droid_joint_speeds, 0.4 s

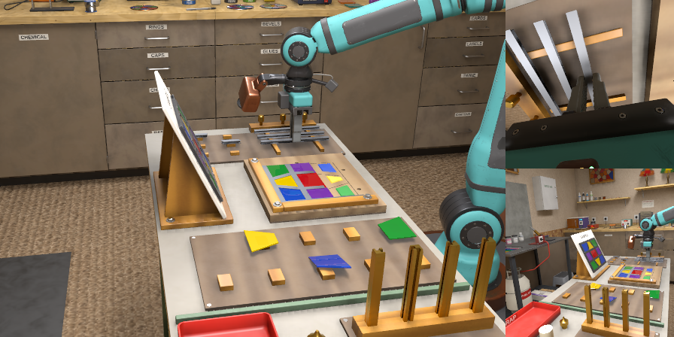R joints 34 -11 122 0 69 -18, 444 -255 14, 0 0 -100, 28 96 0, 11. Camera 1216 969 571, -43 -80 -41, -89 46 1

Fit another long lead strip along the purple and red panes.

[-0.17, -0.07, -0.06, 0.00, 0.14, 0.79, 0.92]
